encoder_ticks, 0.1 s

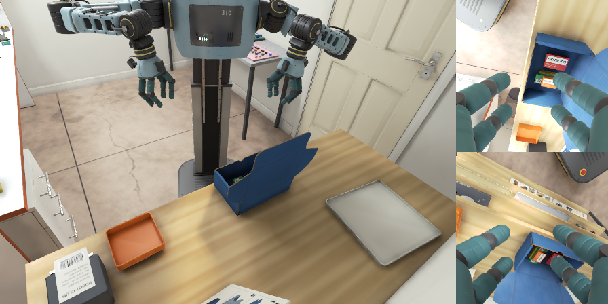R joints 92 71 -84 129 96 -83 -85, 393 -201 1085, 10 20 -98, -80 60 4, 40, tips 19 -28 131, 19 28 131, -19 27 131, -19 -28 131. L joints 54 63 -42 129 88 -98 -84, 392 198 1087, 10 -20 -98, 80 60 -4, 39, tips 19 28 131, 19 -28 131, -19 -28 131, -19 28 131. Torso joints 773. Base. Camera 1145 -99 1513, -74 13 -66, 12 99 5
3091,2854,1096,3515,3146,1103,1086,40,19,-28,131,19,28,131,-19,27,131,-19,-28,131,2663,2765,1565,3515,3046,930,1092,39,19,28,131,19,-28,131,-19,-28,131,-19,28,131,773,0,0,2048

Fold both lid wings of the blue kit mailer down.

3091,2854,1096,3516,3145,1103,1087,40,19,-28,131,19,28,131,-19,28,131,-19,-28,131,2663,2766,1565,3515,3047,930,1091,40,19,28,132,19,-28,131,-19,-28,132,-19,28,131,773,27,-32,2121
